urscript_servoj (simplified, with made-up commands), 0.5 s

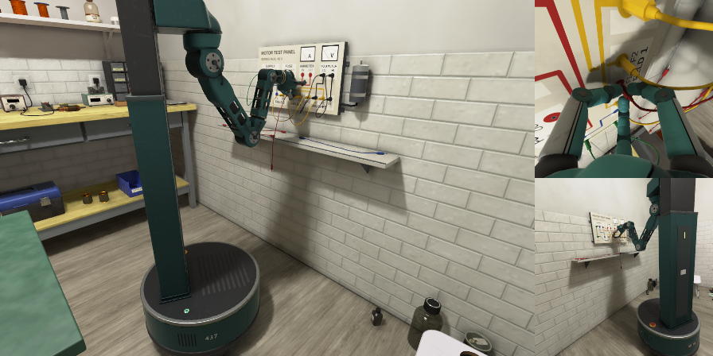R joints -25 27 134 3 -73 -151, 526 276 1016, 51 64 -57, -76 3 -65, 10, tips 0 -11 150, 12 7 152, -12 7 152. Torso joints 518. Base. Camera -40 -1054 1133, 30 88 -37, 95 -32 1
servoj([-0.4444, 0.4742, 2.3462, 0.0482, -1.2698, -2.6351])
rq_move(238)
set_thumb([0.000, -0.011, 0.150])
set_index([0.012, 0.007, 0.152])
set_middle([-0.012, 0.007, 0.152])
set_torso([0.518])
set_base([0.000, 0.000, 0.0000])

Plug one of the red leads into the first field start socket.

servoj([-0.4677, 0.4077, 2.4046, -0.0061, -1.2148, -2.6201])
rq_move(220)
set_thumb([0.000, -0.017, 0.152])
set_index([0.017, 0.009, 0.153])
set_middle([-0.015, 0.009, 0.152])
set_base([0.000, 0.000, 0.0006])
